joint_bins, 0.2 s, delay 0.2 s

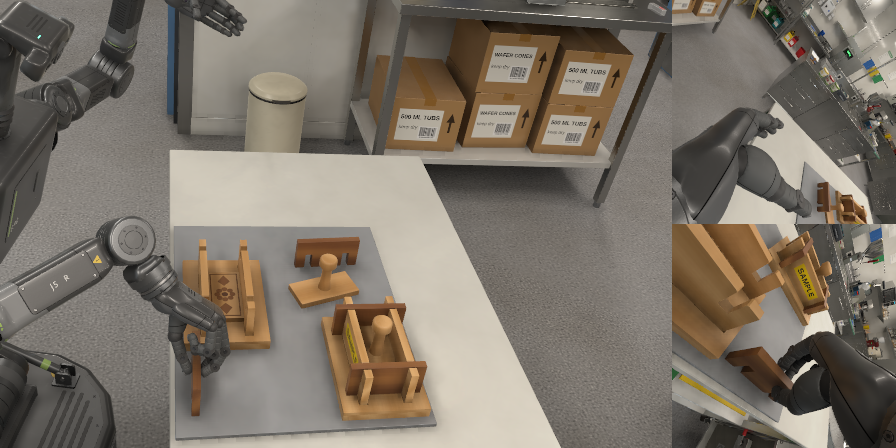R joints 138 70 -104 118 69 -81 28, 521 -359 939, 8 -40 -91, 98 20 0, 10, tips 15 34 124, 24 59 125, 6 59 125, -10 40 66, -21 39 59. L joints 43 75 42 113 93 -90 105, 410 413 1175, 61 -77 -19, -72 -63 28, 96, tips 15 12 123, 21 -106 124, 4 -106 125, -13 -107 122, -28 -104 102. Torso joints 132. Base. Camera 653 -1154 1808, 4 81 -58, 99 5 14

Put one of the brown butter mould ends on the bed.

133 125 134 122 136 121 122 0 128 128 128 128 127 128 128 128 128 128 128 126 129 128 127 128 128 128 128 128 128 128 255 128 128 128 128 128 128 128 128 128 128 128 128 128 128 128 128 128 128 128
